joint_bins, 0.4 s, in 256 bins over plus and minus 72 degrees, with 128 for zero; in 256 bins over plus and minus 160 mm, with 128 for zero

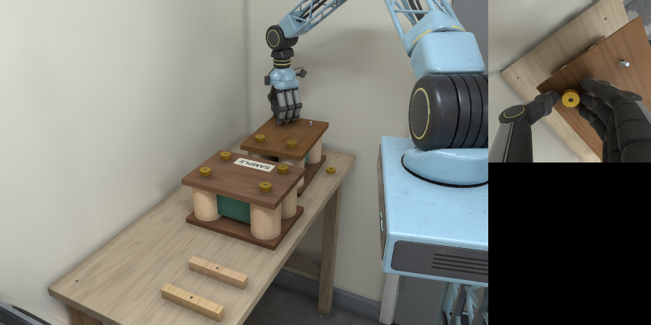R joints 78 58 34 80 -36 53 -165, 482 -669 174, 0 0 -100, -65 76 1, 39, tips 0 -32 176, 30 30 178, 0 30 178, -30 30 178. Torso joints 625. Base. Camera 245 782 754, 23 -86 -47, -97 -24 -3

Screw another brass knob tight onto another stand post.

137 134 146 129 109 135 116 65 128 128 128 128 128 128 128 128 128 128 128 128 128 128 128 128
